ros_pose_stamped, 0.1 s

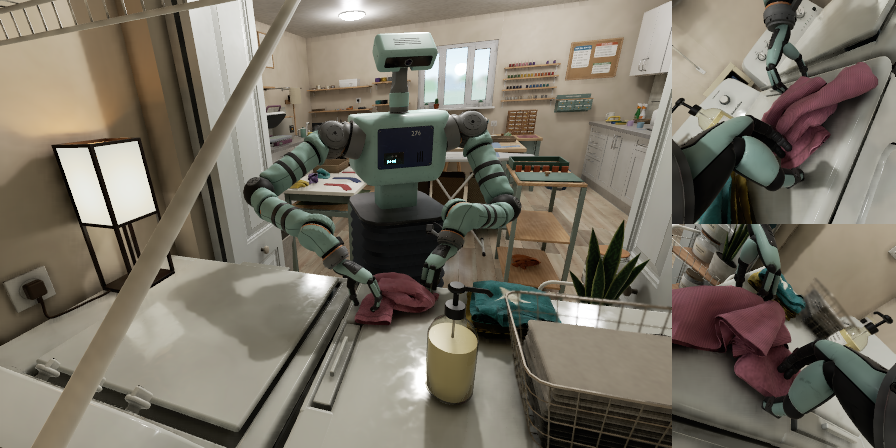R 491 -237 22, 9 9 -99, 67 74 13, 36, tips 13 15 104, 18 64 105, 4 64 105. L 461 -62 19, 10 -12 -99, -66 74 -15, 26, tips 13 -20 105, 18 -58 105, 4 -59 105. Base. Camera 1133 -371 470, -93 11 -35, 14 99 -6
right_pose: {position: {x: 0.4912, y: -0.2371, z: 0.0216}, orientation: {x: 0.359, y: 0.931, z: 0.059, w: 0.023}}
right_gripper: {position: 0.0364}
right_thumb: {thumb_x: 0.0126, thumb_y: 0.0149, thumb_z: 0.1042}
right_index: {index_x: 0.0175, index_y: 0.0641, index_z: 0.1052}
right_middle: {middle_x: 0.0037, middle_y: 0.0637, middle_z: 0.1050}
left_pose: {position: {x: 0.4609, y: -0.0620, z: 0.0190}, orientation: {x: -0.354, y: 0.932, z: -0.072, w: 0.026}}
left_gripper: {position: 0.0260}
left_thumb: {thumb_x: 0.0130, thumb_y: -0.0200, thumb_z: 0.1047}
left_index: {index_x: 0.0179, index_y: -0.0583, index_z: 0.1049}
left_middle: {middle_x: 0.0035, middle_y: -0.0589, middle_z: 0.1050}
base: {forward: 0.0000, left: 0.0000, turn_left: 0.000}

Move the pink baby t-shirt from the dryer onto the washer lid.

right_pose: {position: {x: 0.4914, y: -0.2371, z: 0.0199}, orientation: {x: 0.359, y: 0.931, z: 0.059, w: 0.023}}
right_gripper: {position: 0.0368}
right_thumb: {thumb_x: 0.0127, thumb_y: 0.0146, thumb_z: 0.1042}
right_index: {index_x: 0.0180, index_y: 0.0641, index_z: 0.1054}
right_middle: {middle_x: 0.0037, middle_y: 0.0636, middle_z: 0.1052}
left_pose: {position: {x: 0.4609, y: -0.0630, z: 0.0165}, orientation: {x: -0.354, y: 0.932, z: -0.071, w: 0.026}}
left_gripper: {position: 0.0264}
left_thumb: {thumb_x: 0.0130, thumb_y: -0.0204, thumb_z: 0.1045}
left_index: {index_x: 0.0180, index_y: -0.0585, index_z: 0.1050}
left_middle: {middle_x: 0.0035, middle_y: -0.0591, middle_z: 0.1050}
